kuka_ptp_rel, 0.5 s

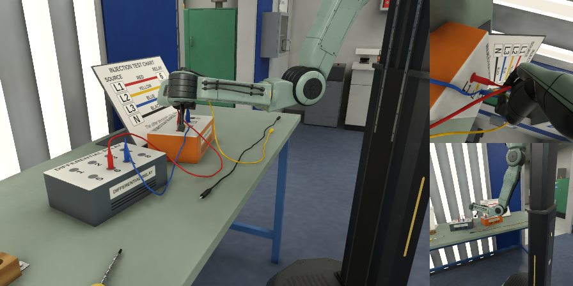R joints -12 17 82 -75 -100 11, 552 -138 154, -52 -75 -40, 80 -59 6, 0, tips 23 46 127, 24 69 129, 8 54 75, -13 52 67. Torso joints 754. Base. Camera 584 905 400, -11 -93 -34, -99 12 0

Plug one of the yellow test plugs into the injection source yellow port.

PTP_REL {A1 0.04, A2 -0.13, A3 -1.82, A4 0.34, A5 0.82, A6 1.69}
SET_thumb({thumb_x -0.2, thumb_y 2.1, thumb_z -1.2})
SET_index({index_x -0.5, index_y -1.0, index_z 0.0})
